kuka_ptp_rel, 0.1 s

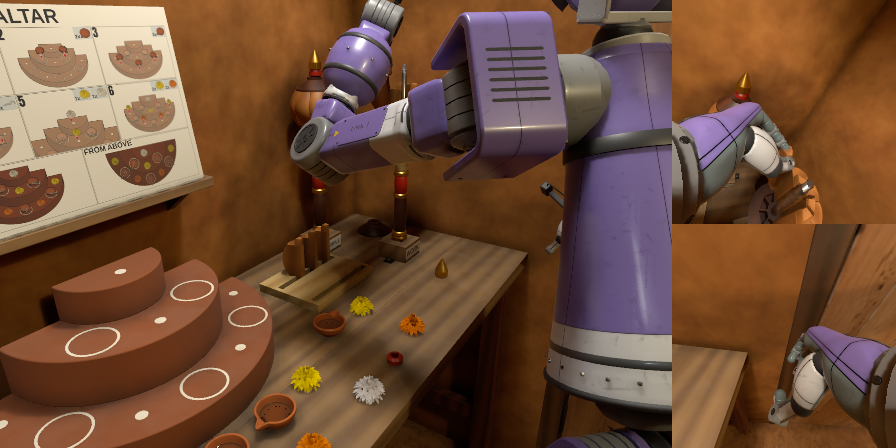R joints 63 50 -80 125 4 -94 140, 435 -183 69, 34 22 -91, 54 -84 0, 30, tips 16 16 107, 16 78 108, 6 43 74, -10 40 66. L joints 85 37 -24 108 35 -91 100, 631 198 465, 56 -59 -58, -68 -73 9, 2, tips 16 -34 124, 17 -57 126, 6 -45 63, -10 -43 56. Torso joints 441. Base. Camera -549 451 562, 92 -11 -37, -12 -99 -2

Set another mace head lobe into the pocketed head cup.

R: GRIP(30.5)
L: PTP_REL {A1 -0.05, A2 -0.06, A3 -0.05, A4 0.09, A5 -0.09, A6 -0.03, A7 0.09}
L: GRIP(0.0)
